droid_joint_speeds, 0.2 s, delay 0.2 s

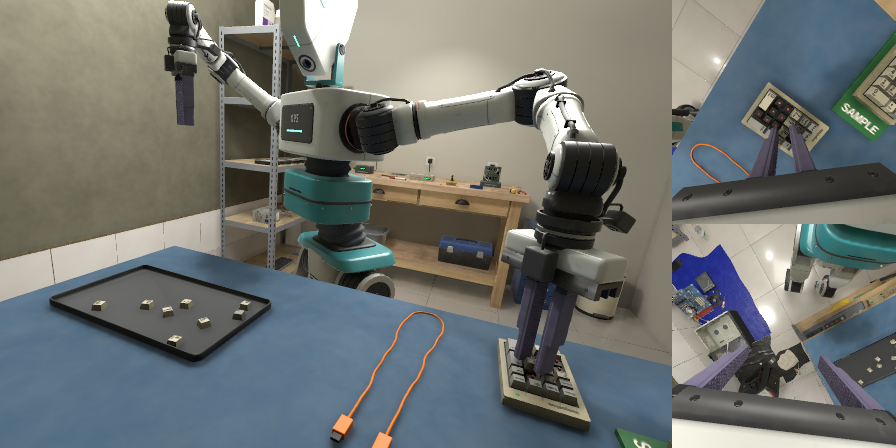R joints 134 40 -101 99 -54 102 -120, 395 -180 325, 0 0 -100, 0 100 0, 128. L joints 67 133 -95 98 103 -67 -47, 70 671 41, 0 0 -100, 14 99 0, 21. Torso joints 373. Camera 536 881 316, -51 -83 -25, -86 51 8

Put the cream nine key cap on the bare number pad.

[0.00, 0.00, 0.00, 0.00, 0.00, 0.00, 0.00, 0.00, 0.00, 0.00, 0.00, 0.00, 0.00, 0.00, 0.00, 0.72, 0.000]
